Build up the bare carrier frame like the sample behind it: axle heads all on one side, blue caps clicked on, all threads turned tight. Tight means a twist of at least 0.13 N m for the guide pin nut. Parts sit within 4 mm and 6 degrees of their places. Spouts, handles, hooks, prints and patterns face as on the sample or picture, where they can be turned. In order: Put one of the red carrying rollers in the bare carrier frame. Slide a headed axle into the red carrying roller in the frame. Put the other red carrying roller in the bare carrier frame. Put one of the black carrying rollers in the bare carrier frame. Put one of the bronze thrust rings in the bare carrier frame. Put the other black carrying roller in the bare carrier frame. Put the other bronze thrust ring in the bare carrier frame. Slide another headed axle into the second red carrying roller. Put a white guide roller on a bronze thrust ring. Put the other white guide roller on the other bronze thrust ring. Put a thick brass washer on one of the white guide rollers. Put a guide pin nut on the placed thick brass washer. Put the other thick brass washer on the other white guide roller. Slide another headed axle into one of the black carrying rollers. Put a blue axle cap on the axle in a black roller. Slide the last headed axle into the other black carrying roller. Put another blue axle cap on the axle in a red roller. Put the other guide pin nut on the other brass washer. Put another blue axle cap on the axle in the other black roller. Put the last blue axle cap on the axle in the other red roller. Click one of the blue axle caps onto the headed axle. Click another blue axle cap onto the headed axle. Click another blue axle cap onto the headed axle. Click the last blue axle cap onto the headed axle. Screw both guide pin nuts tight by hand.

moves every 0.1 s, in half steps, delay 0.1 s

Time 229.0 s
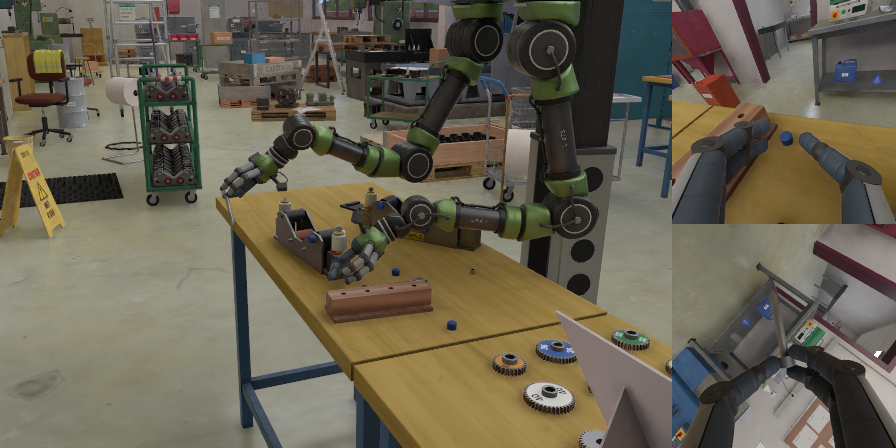C518 R435608649427538442516428433006t500488644i512513646m488509646e553602704 L502637586440538429436531571032t500525646i512477647m488476647e634611614

R549506514464526473500
R549506514464524473500
R550504516465526475500
R553504516465526475500
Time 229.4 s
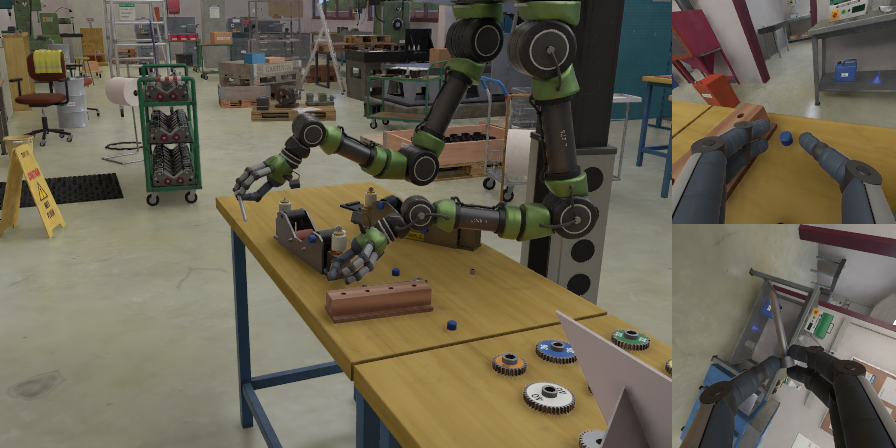C518 R443610652425537446495415448006t500488644i512513646m488509646e557604706 L502637586440538429436531571032t500525646i512477647m488476647e633611614

R554504518466526472500
R553504521466526472500
R554504523467526469500
R553504525467526469500
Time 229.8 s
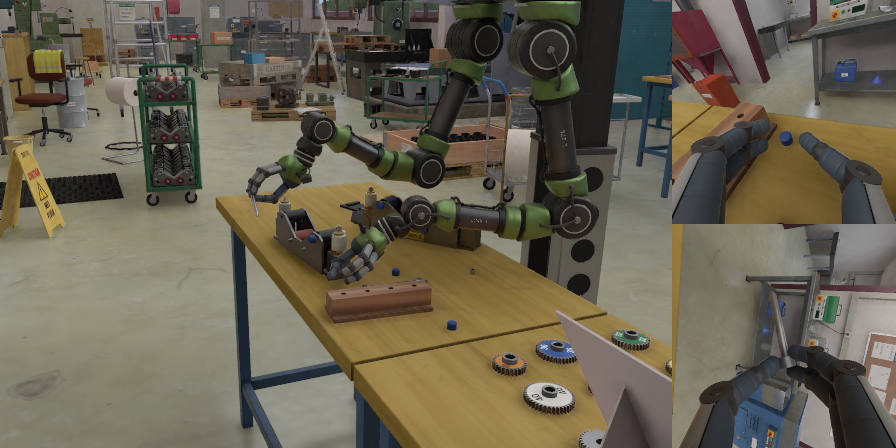C518 R451610654423539450475409468006t500488644i512513646m488510646e562607709 L502637586440538429436531571032t500525646i512477647m488476647e633611614

R553504527467524469500
R554504529467524469500
R554504529467524469500
R556504533469526468500
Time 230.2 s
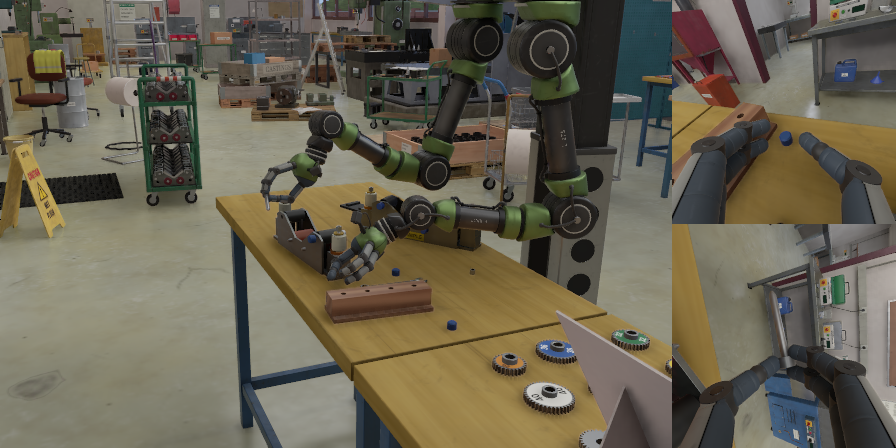C518 R459612659423543454456411490006t500488644i512513646m488510646e567609712 L502637586440538429436531571032t500525646i512477647m488476647e633611614

R556504533469526468500
R559506533469524468500
R560506535469524468500
R559506538471524468500
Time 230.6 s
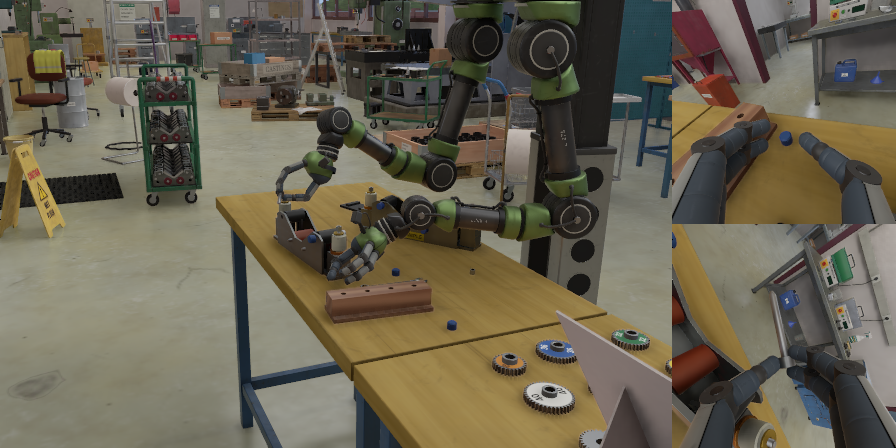C518 R468613664424549457441420513006t500488644i512513646m488510646e572611715 L502637586440538429436531571032t500525646i512477647m488476647e633611614

R559506538470524466500
R559508538470524466500
R559510538472524465500
R559510538472526465500
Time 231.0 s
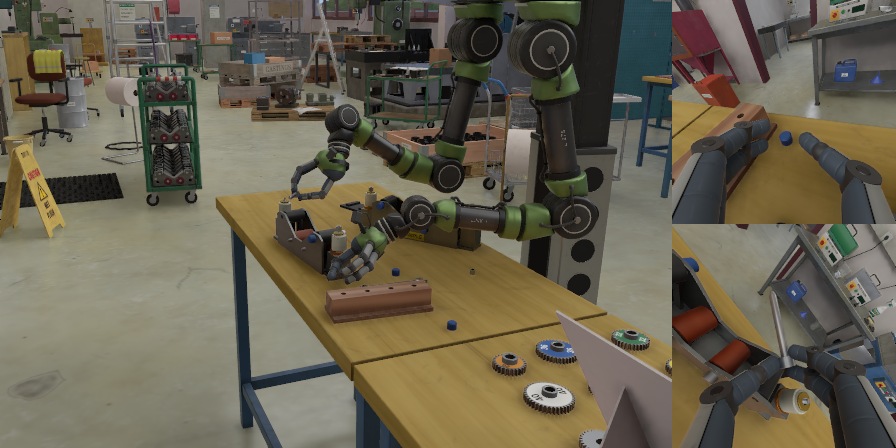C518 R477614669428555458431434531006t500488644i512513646m488510646e579613719 L502637586440538429436531571032t500525646i512477647m488476647e633611614

R559508538472526465500
R561510539472526465500
R559510538473524464500
R559514538473524464500
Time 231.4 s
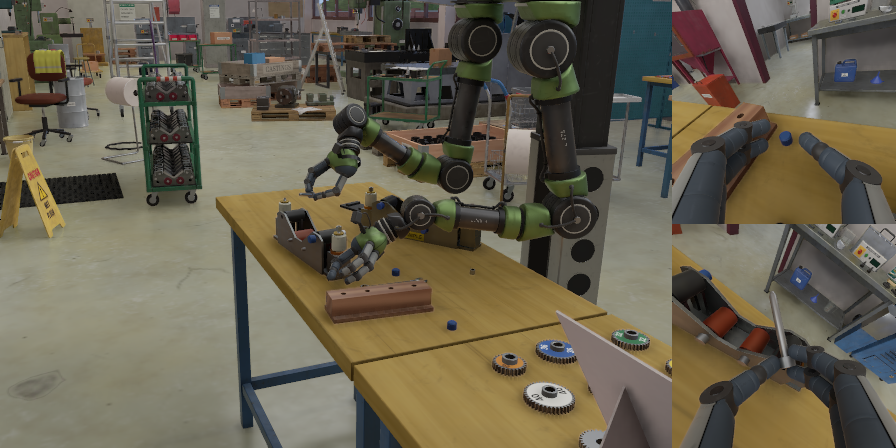C518 R487616676434563459426458553006t500488644i512513646m488510646e586614722 L502637586440538429436531571032t500525646i512477647m488476647e633612614

R556514537473524464500
R553516536473524464500
R550518533475524463500
R547520533475524463500
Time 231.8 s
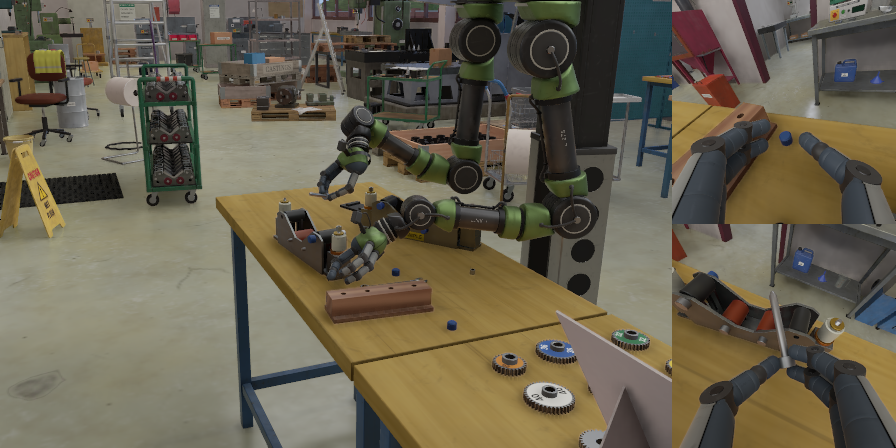C518 R497619682442569457429482568006t500488644i512513646m488510646e594615723 L502637586440538429436531571032t500525646i512477647m488476647e633612614

R541522529475524463500
R535524525475524463500
R524526522476524460500
R517528516477524462500
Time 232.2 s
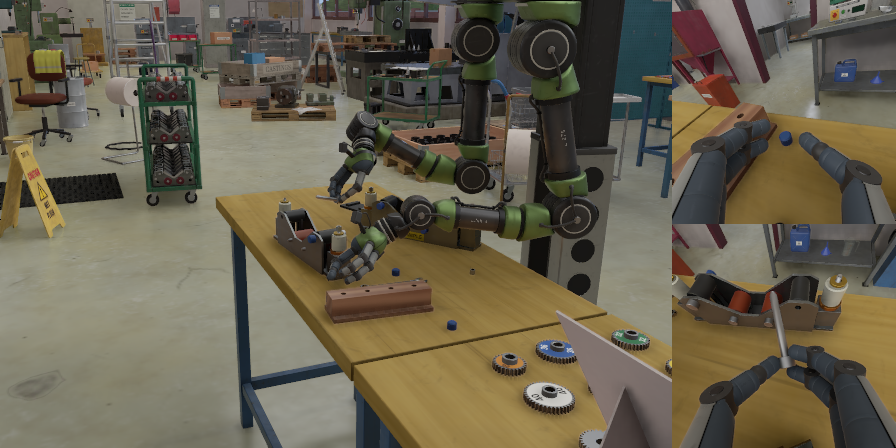C518 R503622687451575454437507578006t500488644i512513646m488510646e599615723 L502637586440538429436531571032t500525646i512477647m488476647e633612614

R505526511478522464500
R498522505481520469500
R490514498488514479500
R486508494494508487500
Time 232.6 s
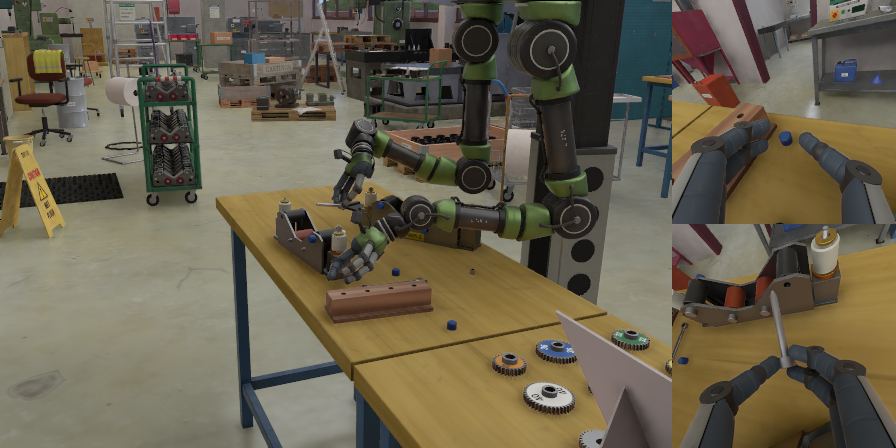C518 R505627689461578450452529583006t500488644i512513646m488510646e600615723 L502637586440538429436531571032t500525646i512477647m488476647e633612614

R488502493497504495500
hold
hold
hold
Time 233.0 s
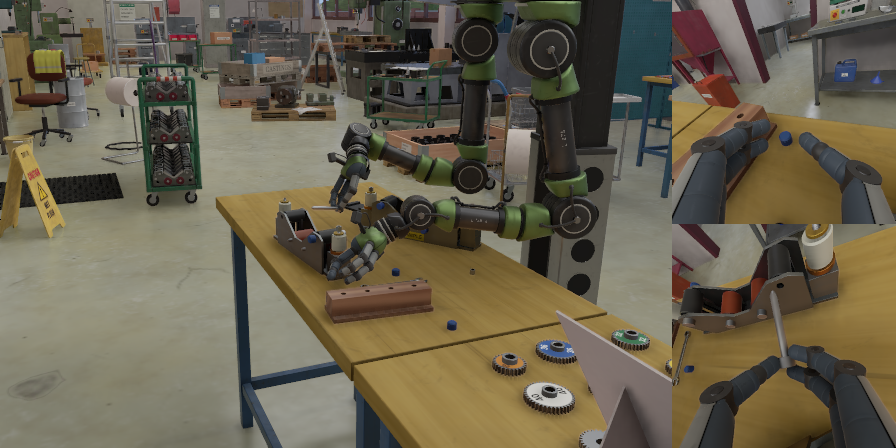C518 R503628688464578449457534583006t500488644i512513646m488510646e598615723 L502637586440538429436531571032t500525646i512477647m488476647e633612614

hold
Ri500483492m500498500
hold
hold
R500498500502502499500 L496510491
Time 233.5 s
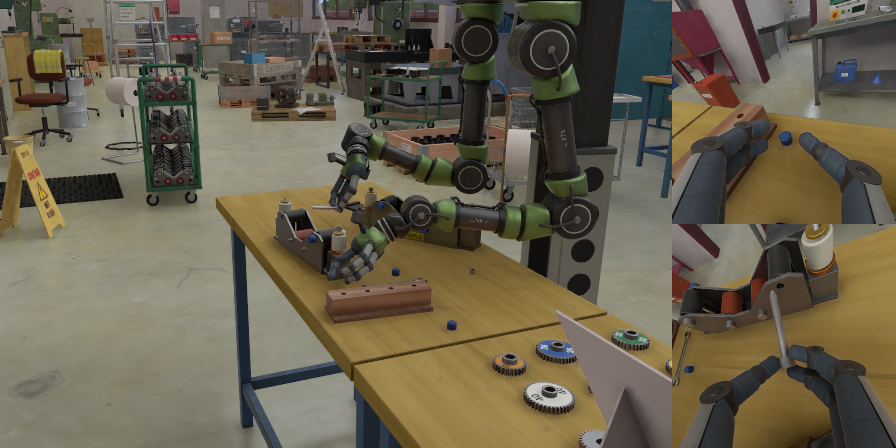C518 R503628688464578449457534583006t500488644i512513646m488510646e598615723 L502637586440538429436531571032t500525646i512477647m488476647e633612614

R496500497503504496500 L488520484
R493500495504508494500 L480532472
R490500494503510492500 L476538469
R489500492505510491500 L479536470
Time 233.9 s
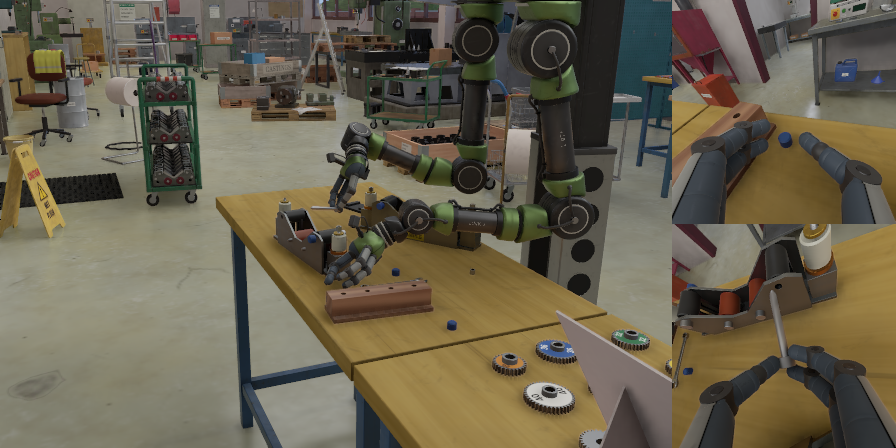C518 R502628688464580451459534585006t500488644i512513646m488510646e597615723 L500640584440538429436531571032t500525646i512477647m488476647e631612615

R491500491505510491500 L484528477
R491500491 L491516487
R490498494 L497508495498500501500
R488500495502502499500
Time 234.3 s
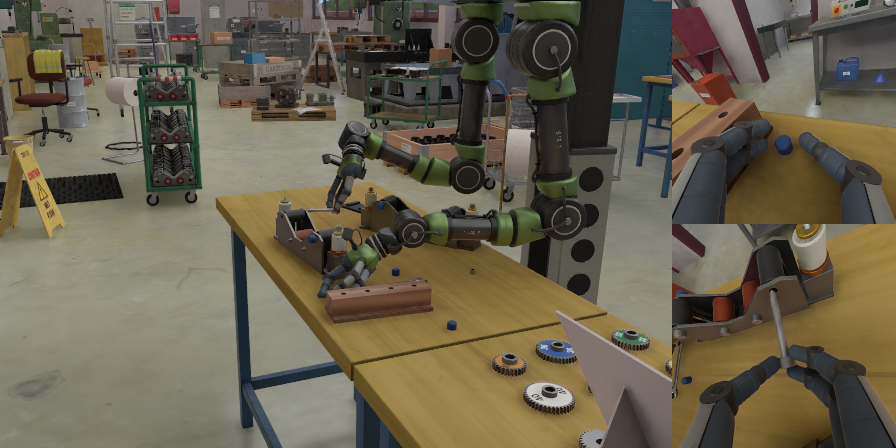C518 R500629687466582455465534588006t500488644i512513646m488510646e595615724 L497645580440538429436531571032t500525646i512477647m488476647e628613616

R486500494
R484500490
R478498486
R470498484t500512495i500489497m500491496
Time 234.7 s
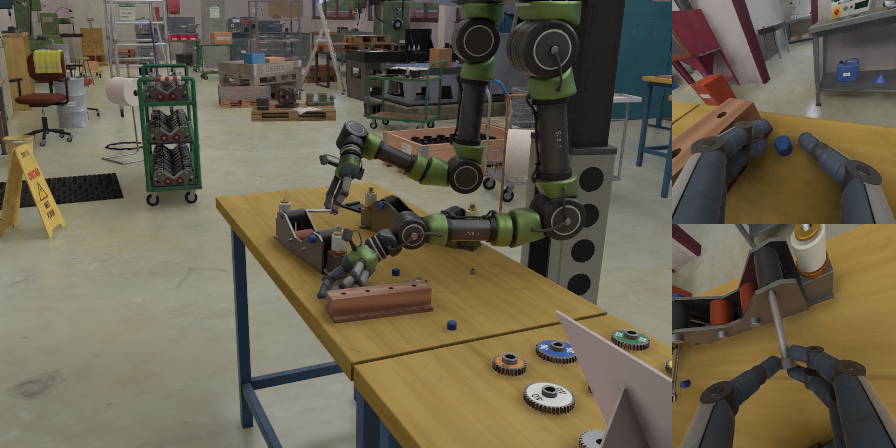C518 R499629686467583456466533588006t500489644i512513645m488510646e594615724 L497645580440537429436531570031t500524646i512477647m488476647e627613616

R461496479
R452496475
R446496471
R448496472 Lt500501500
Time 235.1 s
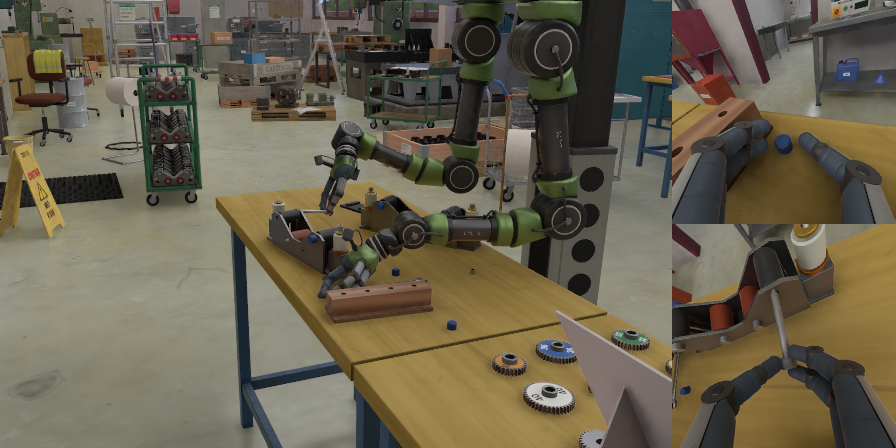C518 R495629684467583456467533588005t500490644i512513646m488511646e589614724 L497645580440537429436531570031t500524646i512477647m488476647e627613616

R452496475
R461496479
R469494482 Lt500502500
Ri500488495m500491496
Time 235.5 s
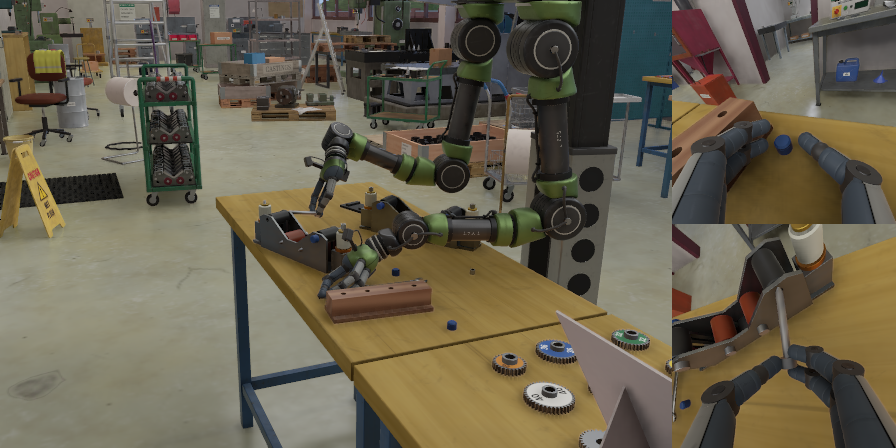C518 R488629681467583456467533588005t500490644i512513646m488511646e583614723 L497645580440537429436531570031t500524645i512477647m488476647e627613616

R484494490 Li500499499
hold
hold
hold
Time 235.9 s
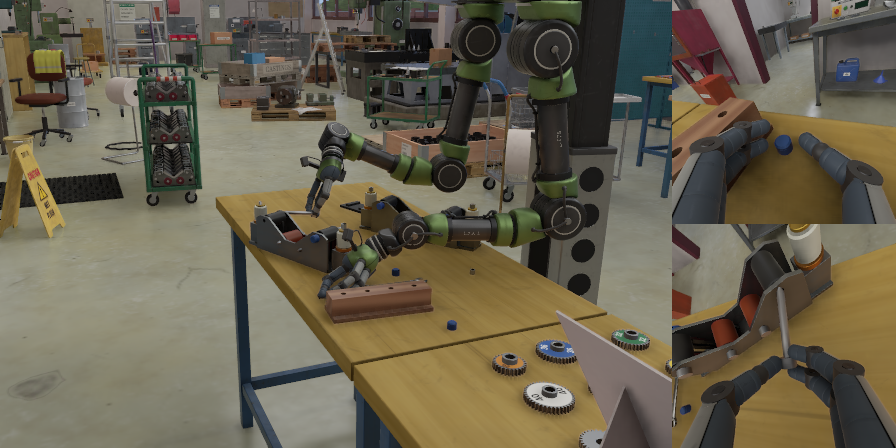C518 R486629679466583456467533588005t500490644i512513646m488511646e581613723 L497645580440537429436531570032t500525645i512476647m488476647e627613616

hold
hold
hold
hold
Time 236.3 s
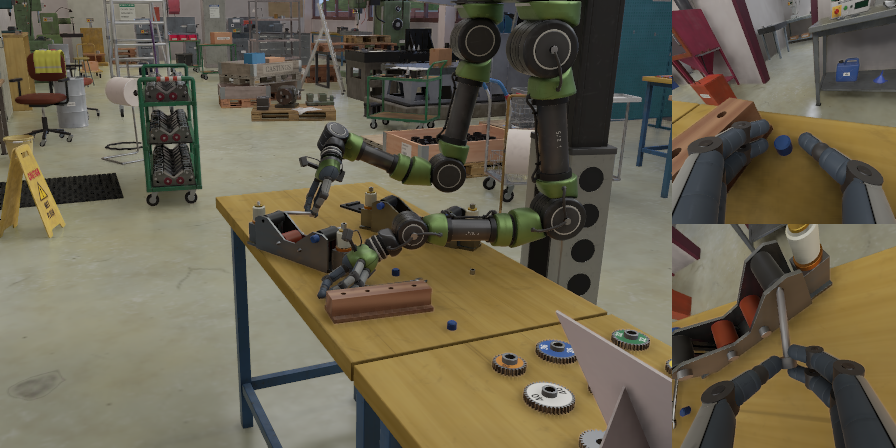C518 R485629679466583456467533588005t500490644i512513646m488511646e581613723 L497645580440537429436531570032t500525645i512476646m488476647e627613616

Lt500502501
hold
L502498499
R504498500 L504488503t500503501
R507498501 L507474505
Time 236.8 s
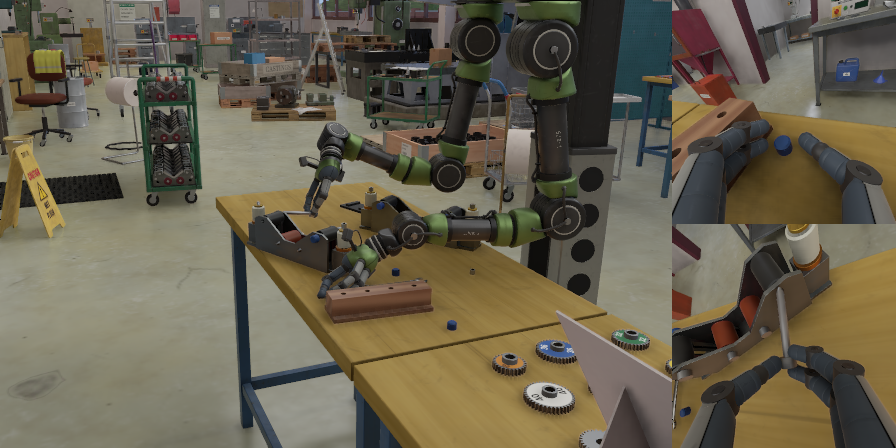C518 R485629679466583456467533588005t500490644i512513646m488511646e581613723 L497645580440537429436531570032t500525646i512476646m488476647e627613616

R513500503 L510460511505500497500t500501500
R518500505 L508452512511500495500t500499499
R527498509499498498500 L498454510522500489500t500498499
R537496515500496496500 L483462506530500483500
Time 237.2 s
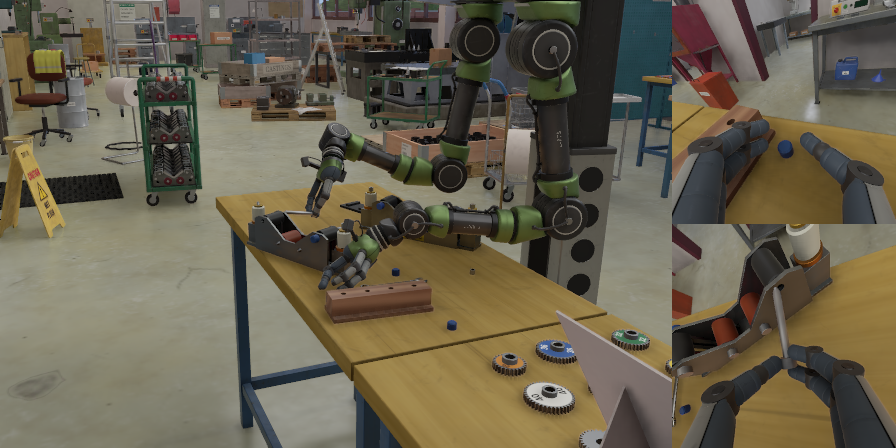C518 R487629679466583456466533588005t500490644i512512646m488511646e582614723 L498640582441541430437530571033t500526646i512476646m488476647e628613616

R546496522504494494500 L465468515537500480500
R554496525505492491500 L451470526542502477500
R560494526506492490500 L441472547542504477500
R562492527505490488500 L436474565544504476500
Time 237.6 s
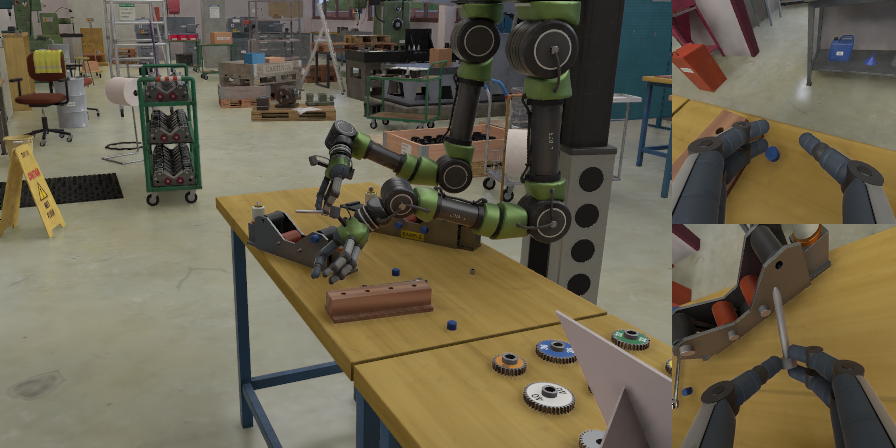C518 R494629683470585456465533587005t500490644i512512646m488511646e586614723 L492635585446560441440521577032t500525645i512476646m488476647e619614615

R563492529505490488500 L431478581541506475500
R563494529505490488500 L428480593541506475500
R554494525505492491500 L425482601540506473500
R543496519505494493500i500487495m500492497 L424482609542504473500
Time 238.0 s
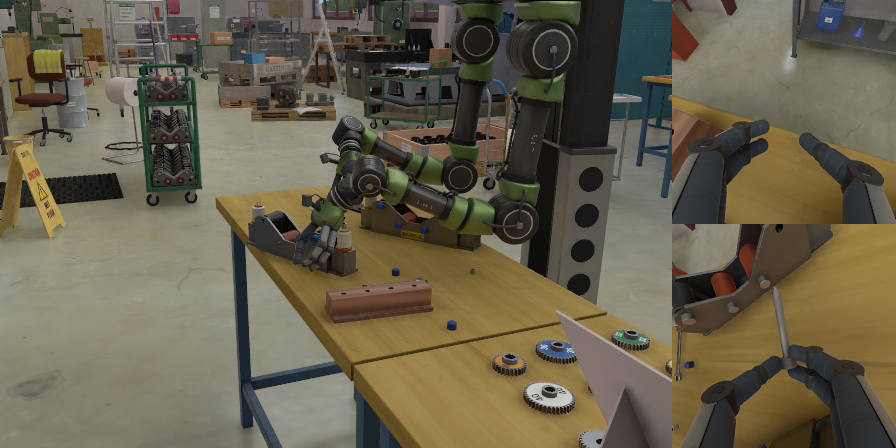C518 R504628687478588457462533587005t500490644i512512646m488511646e590614724 L481632598454579459444511582032t500525645i512476646m488476647e600614613

R526496512 L423480611542504473500
L425480615540504473500
L427478614540504473500
L429478615540504473500
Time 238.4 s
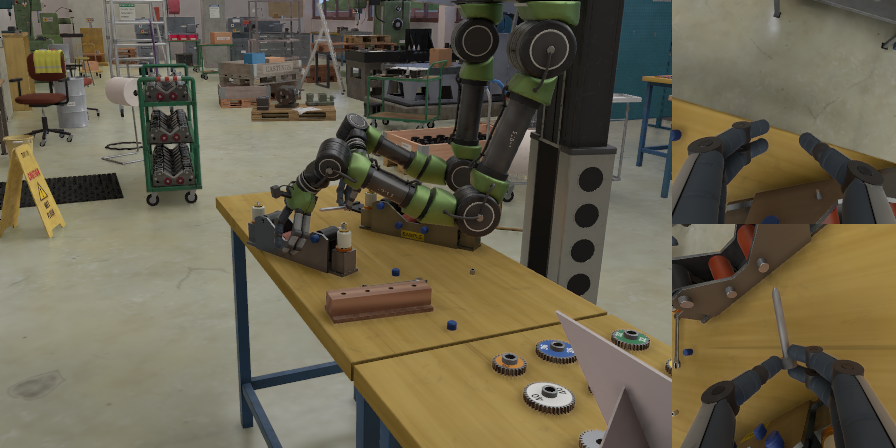C518 R508627689481589459461532586005t500490644i512512646m488511646e593615724 L468630617467592479447500585032t500525645i512476646m488476647e579610613

L431478614540504472500
L433478613540504472500
L438478610540504472500
L446480602540504472500
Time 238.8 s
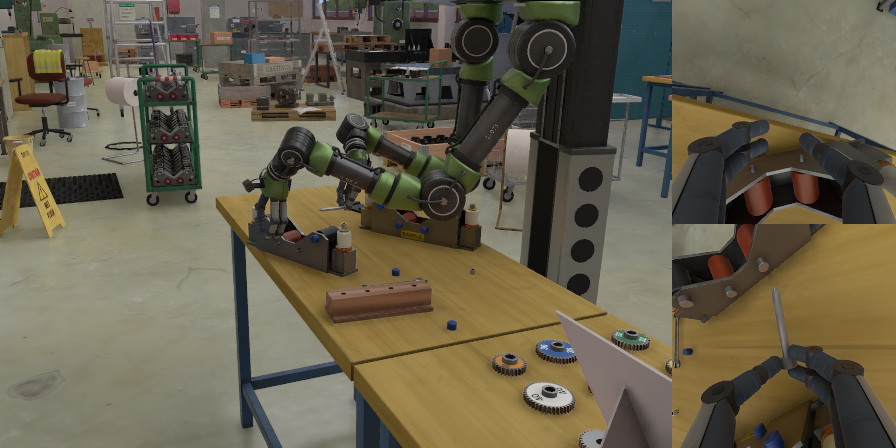C518 R508627689481589459461532586005t500490644i512512646m488511646e593615724 L457627636482598501447490584032t500525645i512476646m488476647e561601616

L456484586536504473500
L467490570533502477500
L483512546523502484500
L498534528
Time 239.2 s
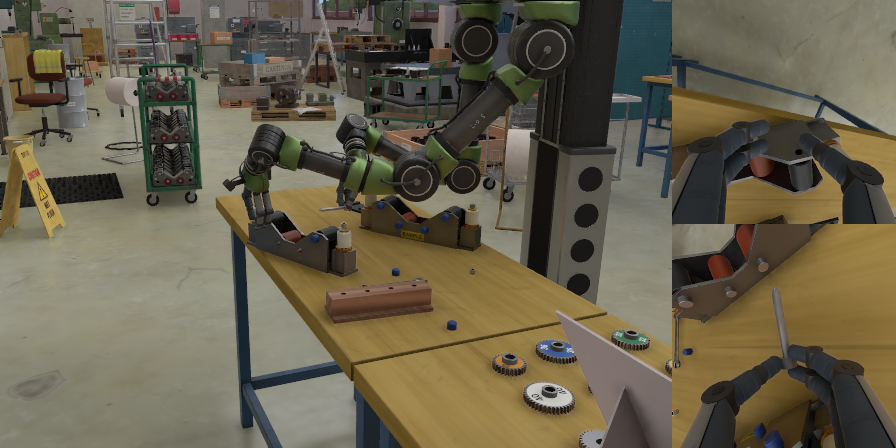C518 R508627690481589459461532586005t500490644i512512646m488511646e593615724 L449626651498598521447481582032t500525645i512476646m488476647e546590618

L504546513
L508542507
Rt500510496i500487494 L505528502
L504514500
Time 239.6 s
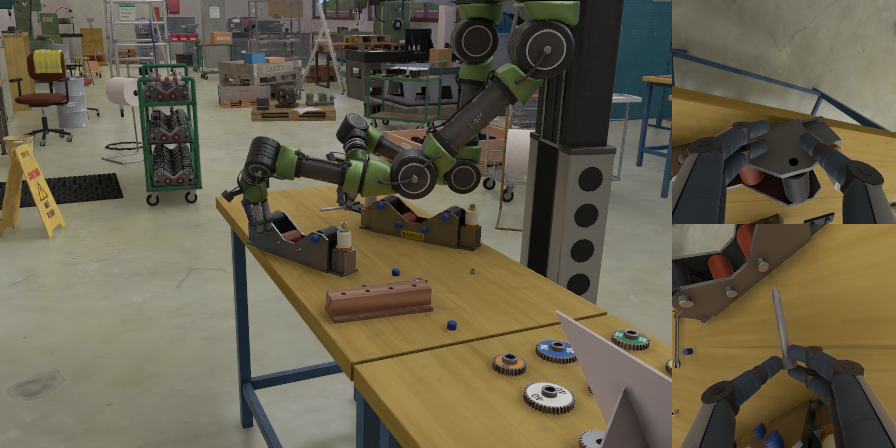C518 R509627690481589459461532586005t500490644i512512646m488511646e593615724 L450632653500597525447479582032t500525645i512476646m488476647e545589619

hold
hold
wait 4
L507498505
L512496510498500501500
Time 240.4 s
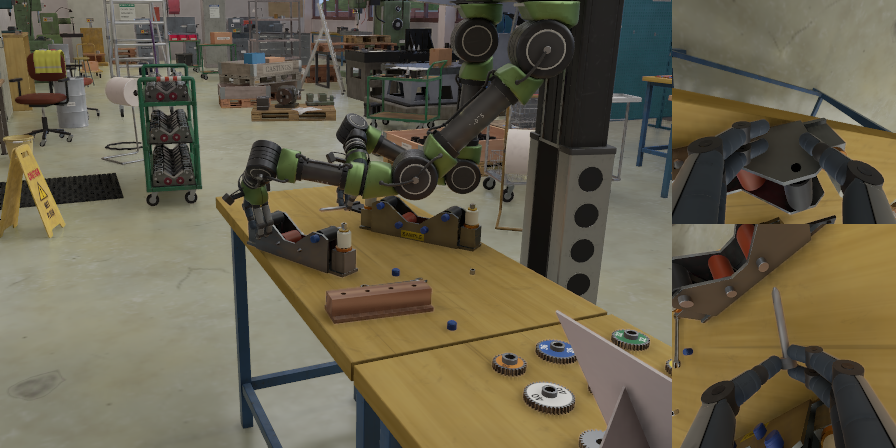C518 R508627690481589459461532586005t500489644i512512646m488511646e593615724 L450634653500597525447479582032t500525645i512476646m488476647e545590619

L515496513
L514498511498502501500
L515498513500506500500
L514498515500510500500
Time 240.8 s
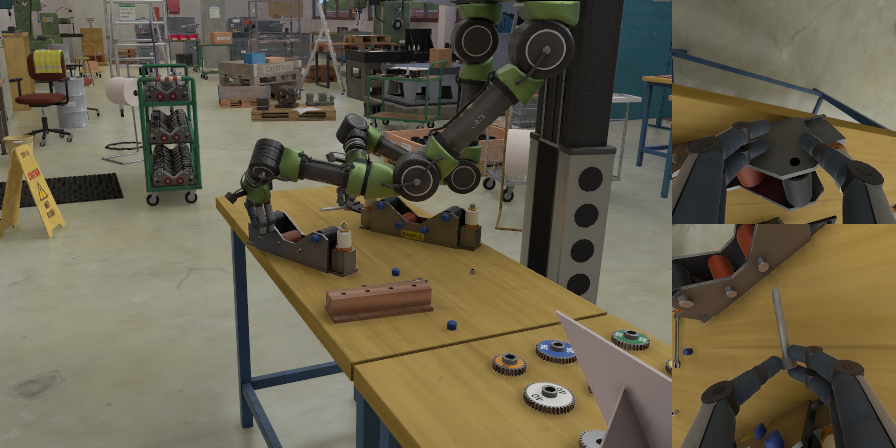C518 R508627690481589459461532586005t500489644i512512646m488511646e593615724 L451633655499597524447479582032t500525645i512476646m488476647e547591619

L519498520500516500500
L527498527500520500500
L533498531500522500500
L540498536502524499500t500501501
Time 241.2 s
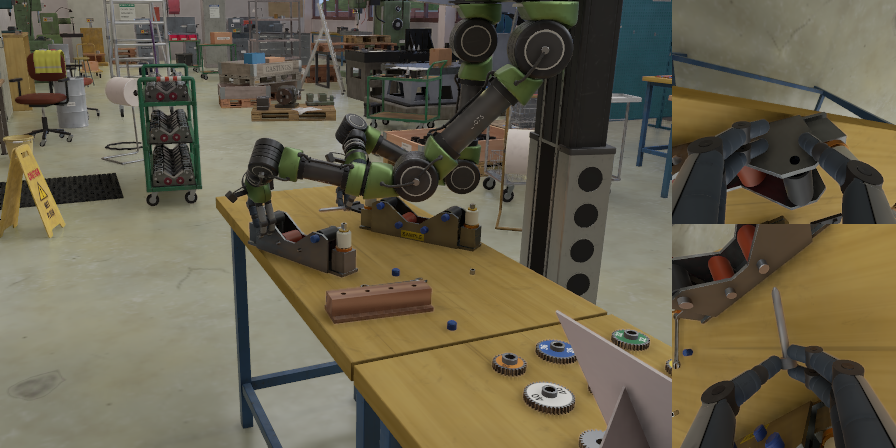C518 R508628689481589459461532586005t500489644i512512646m488511646e593615724 L452633656500597524451479585032t500525645i512476646m488476647e547591620

L541498533500526500500t500500501
L540500532500526500500
L538500528500526500500
L537500526502526499500
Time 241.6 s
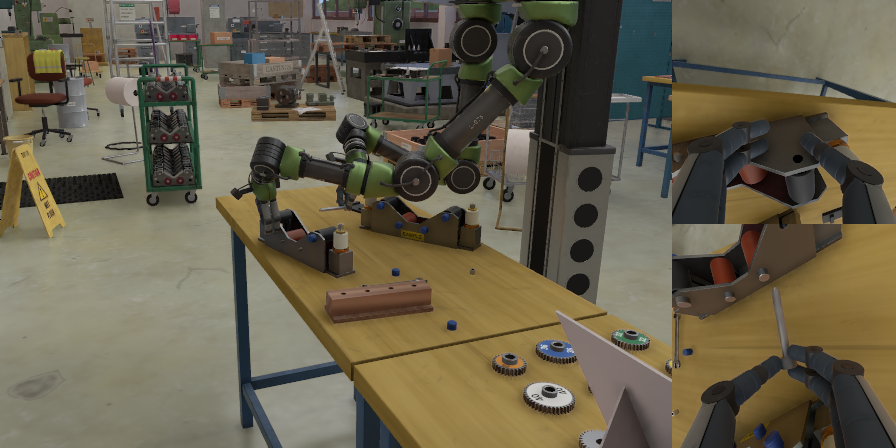C518 R508627690481589459461532586005t500489644i512512646m488511646e593615724 L456633661503597524462479590034t500527646i512476646m488476647e547591621

L538500524502524499500t500497499
L537500522500522500500
Ri500486493m500493497 L533500517500518500500t500497499
L529500515499516498500t500497499
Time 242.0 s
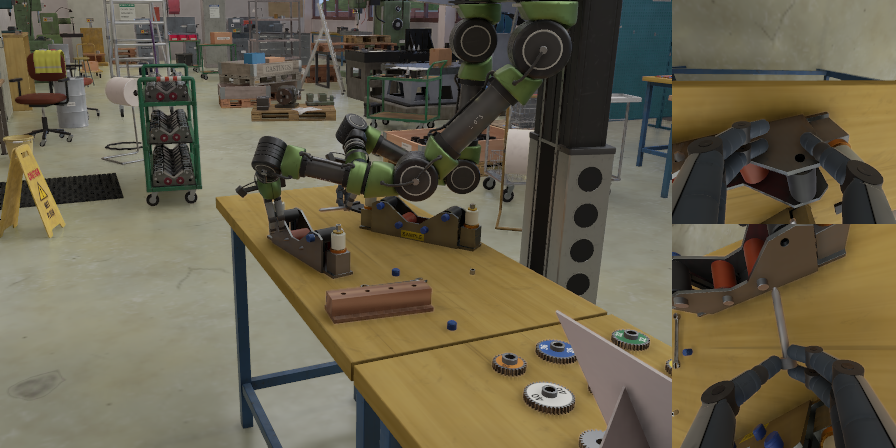C518 R508628689481589459461532586005t500489644i512512646m488511646e593615724 L460633665506597524472479594033t500526646i512476646m488476647e548591623

hold
hold
hold
Lt500499500
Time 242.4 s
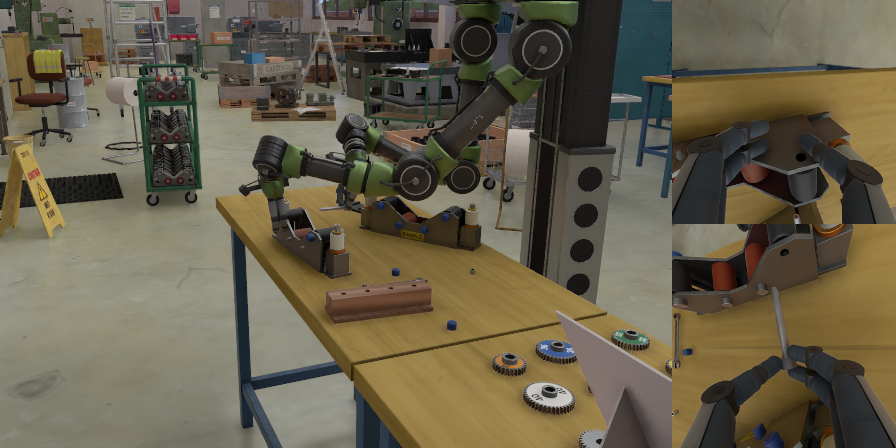C518 R508628690481589459461532586005t500489644i512512646m488511646e593615724 L462633666507597523476479595032t500524645i512476646m488476647e548591623

hold
hold
hold
hold
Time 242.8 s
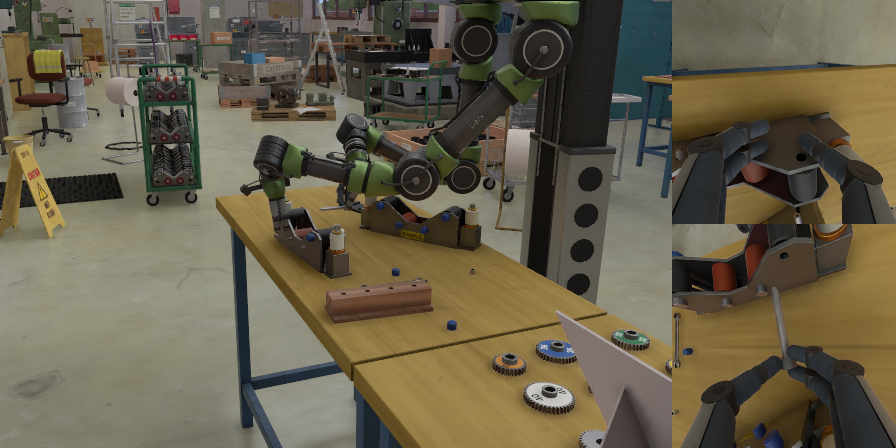C518 R508627690481589459461532586005t500489644i512512646m488511646e593615724 L463633666508597523477480595032t500525645i512476646m488476647e548591623

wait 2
R496498497499502498500 L504498498
R487498497501502497500 L498494496
R480498496502504495500 L495482494t500500501m500501500
R476498496 L492466493
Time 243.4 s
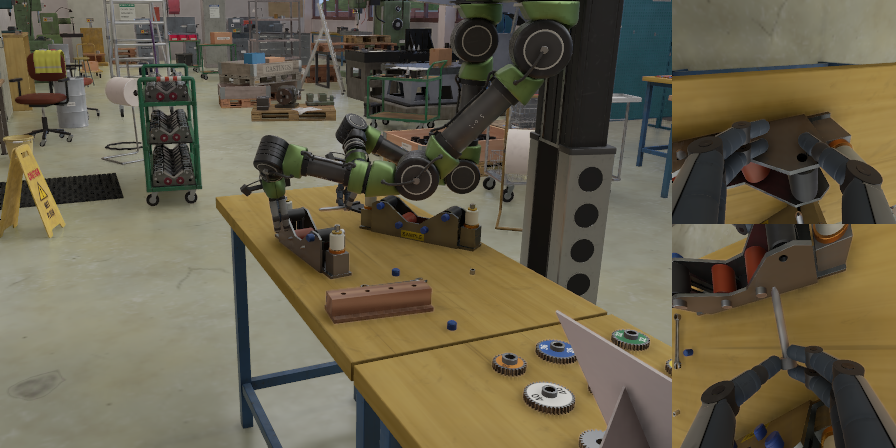C518 R508628689482589459462532587005t500489644i512512646m488511646e592615724 L463633666508597523478480595031t500524645i512476646m488476647e548591623

R473500495503504496500 L491450491499500503500t500501500m500501500
R473500495503504496500 L492444484496500506500m500499500
R475500494503504496500 L500454464489496514500m500499500
R480498496503504496500 L510470439480492523500
